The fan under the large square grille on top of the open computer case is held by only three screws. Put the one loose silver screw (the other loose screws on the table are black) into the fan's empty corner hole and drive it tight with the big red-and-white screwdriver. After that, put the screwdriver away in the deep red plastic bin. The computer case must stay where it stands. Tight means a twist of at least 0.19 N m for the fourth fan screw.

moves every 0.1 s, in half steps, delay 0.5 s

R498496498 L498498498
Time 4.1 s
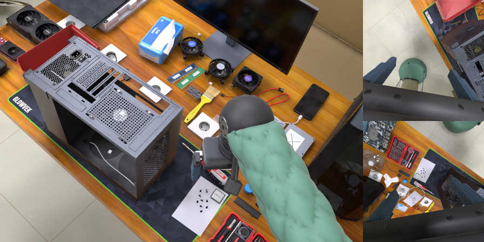C558 R538686330500600500400500492110e568620207 L389675399500600500600500508110e278640341

hold
L502498498502500498500
L508500502504502496500
L514504506506502494500
L520508508510502494500
L528510510512504490500
R498498496 L536510515514506488500
L542512519518508486500
L548510519520508484500e514518512
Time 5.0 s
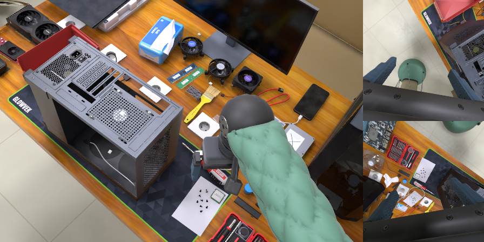C558 R538686330500600500400500492110e568620207 L390676400501600501600498507110e278641341

L554510521522510480500e516520514
L562508521524512478500e516526516
L570506519528514476500e518532518
R498496498 L574500517530514474500e520532518
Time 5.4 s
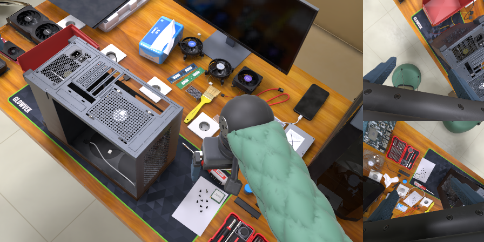C558 R538686330500600500400500492110e568620207 L397678403508599510600491504110e279643343

L582494515532518472500e520536518
L588486509532520470500e520538518
L590480503534522469500e520540518
L594472495537524467500e520540518
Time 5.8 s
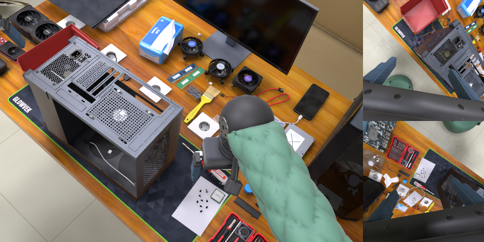C558 R538686330500600500400500492110e568620207 L409681407523594524597478494110e281647345

L594460489539526465500e522540518
L594446483539526463500e528536518
L594432477541526461500e528530516
L592418473543526461500e536522517
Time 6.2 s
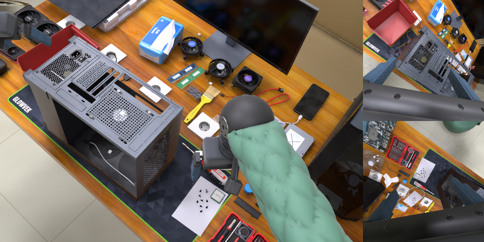C558 R538686330500600500400500492110e568620207 L426680411544580540590463475110e283653348

L590406469545528461500e538510515
L589396461545528461500e542496513
L583390453545530465500e548482511
L581392439544536469500e552472509
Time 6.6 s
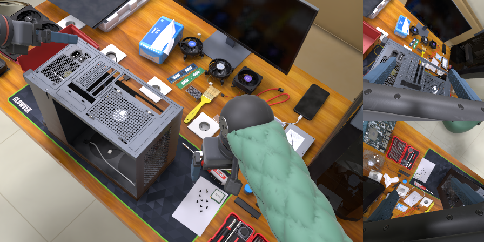C558 R538686330500600500400500492110e568620207 L446671409569555548572454449110e287659350

L577400427544540473500e556464507
L575414413544544479500e560460505
L569434403542546487500
L562456393540550497500e562454499
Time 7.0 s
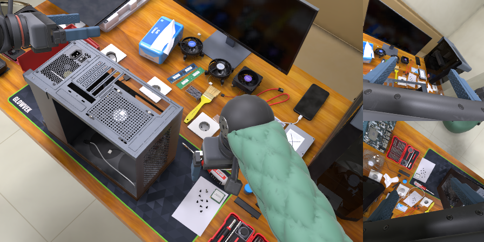C558 R538686330500600500400500492110e568620207 L465652403588519544547457423110e293659353

L554478389538552505500e560454497
L544502391538550515500e562454495
L536526397536548523500e562460495
L523544408536546531500e562460493
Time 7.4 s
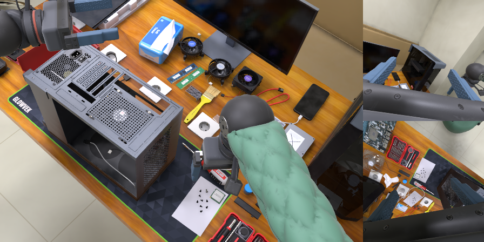C558 R538686330500600500400500492110e568619207 L482634388598494518516479404110e303651353

L513560420533544537500e562460491
L503570438533538543500e562462489
L495576452533532547500e562464489
L484576470531526550500e558468489
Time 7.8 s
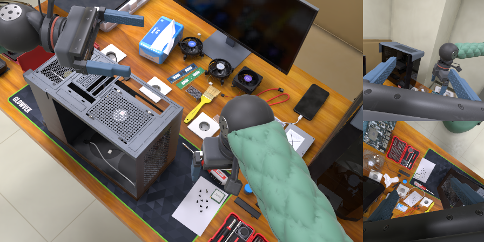C558 R538686330500600500400500492110e568620207 L493632366598499481481505402110e313642352

L476576486531520552500e558468487
L470570502531516552500e554470485
L464562513529510550500e554474487
L462554521529506548500e552476487
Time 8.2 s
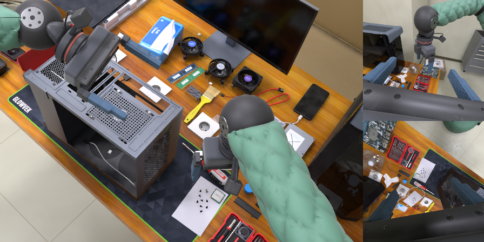C558 R538686330500600500400500492110e568620207 L496645351585532457450518415110e323633350

L460544527529502546500e550480487
L458534531529500546500e550482487
L459526533527496542500e548484489
L461516535525494536500e544486489
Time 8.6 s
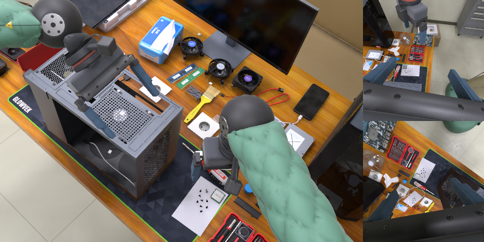C558 R538686330500600500400500492110e568620207 L491661350560568458433514427110e332625347

L463510533523494534500e542488489
L468504530522494530500e538492491
L472500526520494524500e536494493
L476498522516494520500e530498494
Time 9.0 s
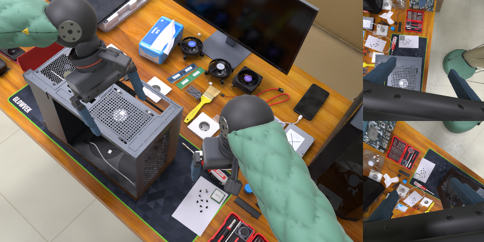C558 R538686330500600500400500492110e568620207 L483671356533591474429505430110e339619343

L480496518512494516500e528500496
L484494514510496512500e526502498
L488496508508498508500e522504500
L492496502504498504500e518506502
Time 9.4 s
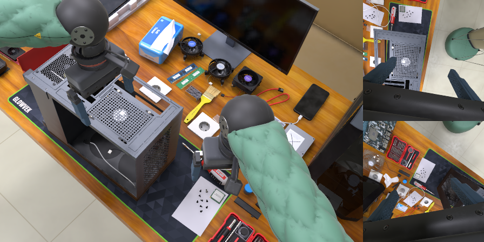C558 R538686330500600500400500492110e568619207 L476673364512599490432501427110e345615341

Le516508502
hold
hold
hold
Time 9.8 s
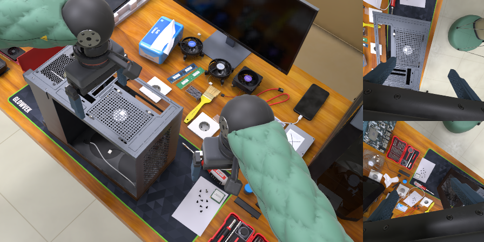C558 R538686330500600500400500492110e568619207 L472673367501600498435500424110e347613339

hold
hold
L496494496
L496494494
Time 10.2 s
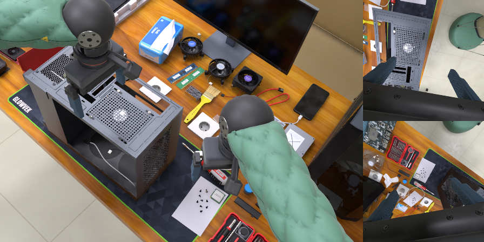C558 R538686330500600500400500492110e568620207 L472673368500600500435500424110e348613339

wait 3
R500520506500500500460
R502546514498498498460
R506578526494498498460
R507600534494498496460
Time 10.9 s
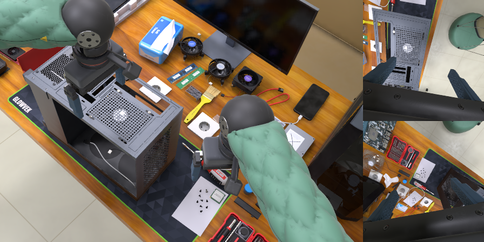C558 R538686330500600500400500492110e568620207 L472672367500600500435500424110e348613339

R509612536494496496470
R509612534494496496500 L496496498
R508610532494496498500e531552584
R507610534494496498500e533564585
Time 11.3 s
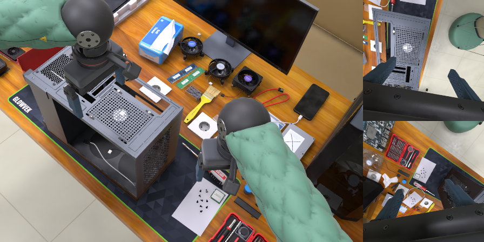C558 R539692332500600499400500491077e569621210 L472672367500600500435500424110e348613339

R509606536494496496500
R509610540494498496500 L498498496
R509610544494498496500
R509606542494496496500
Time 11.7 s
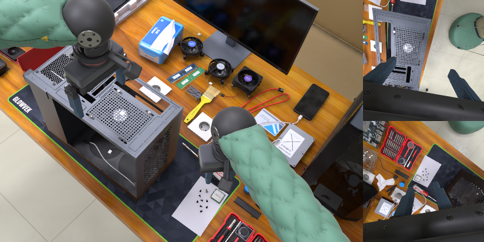C558 R541716341502600494401502489040e575628224 L472673368500600499435500424110e348613339

R509608536494496496500
R508608530496496498500
R504596520496496498500
R502584510
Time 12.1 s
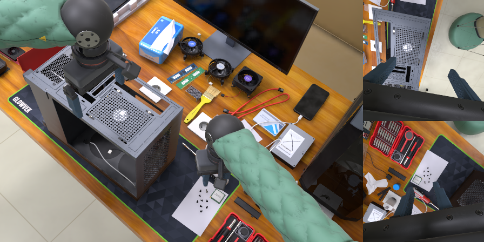C558 R543740349504599488401503487040e581642240 L472673367500600500435500424110e347612339

R500562502498498498500
R500540500498498498500
R500516498
R500504498
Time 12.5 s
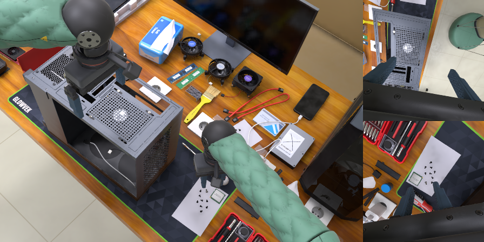C558 R545763357506599484401503484040e587668252 L472673367500600500435500424110e347612339

hold
R498496498
hold
hold
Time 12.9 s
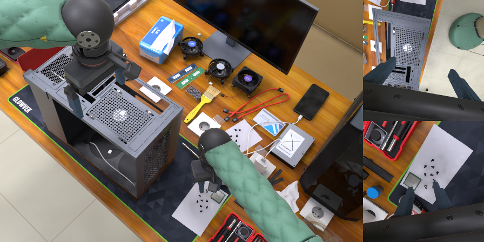C558 R546775358507598482402504482040e587686254 L472672367500600500435500424110e347612338

R498494496
R498492494
hold
hold
hold
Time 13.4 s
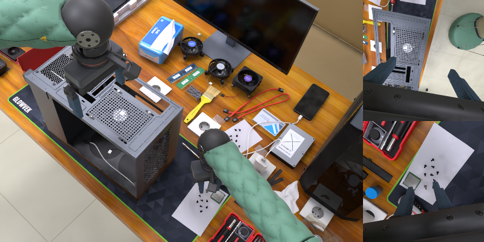C558 R545776358508598482402504482040e587687255 L472673367500600499435500424110e347612339

R500500498500500500473
R500504498
R500512496
R500518496
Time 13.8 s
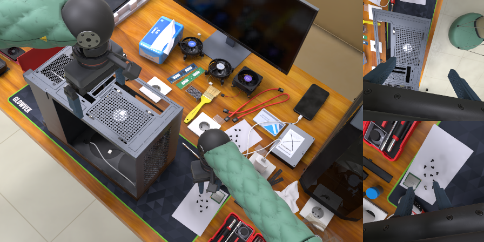C558 R545775358508598482402504482040e587686255 L472673367500600500435500424110e347612339

R498522496
R498522498
R500520498
R500516498
R498510498
